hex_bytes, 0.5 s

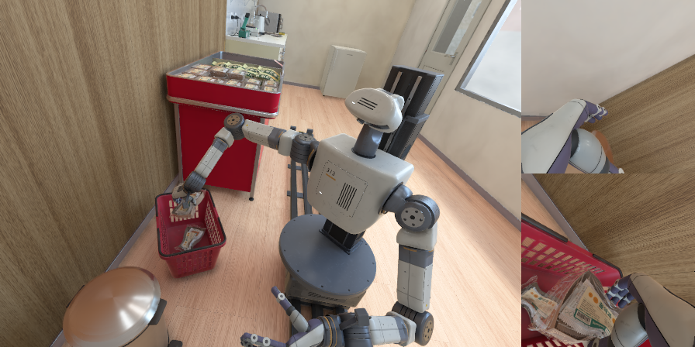R -266 807 891, 18 90 40, -98 12 17, 62, tips 17 1 124, 21 78 126, 4 78 127, -12 81 122, -28 70 109. L 77 546 264, -85 -14 51, 53 -10 84, 96, tips 15 12 123, 21 -106 124, 4 -106 125, -13 -107 122, -28 -104 102. Base. Camera 1124, 7 55 83, 99 -13 0

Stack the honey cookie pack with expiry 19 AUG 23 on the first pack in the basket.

A5F8B0D2D81280580395480B8707F27FF7CD7F17FF7EB7F68007EF801800800800800800800800800800000800800800800800800800800800800800800800800800800800800
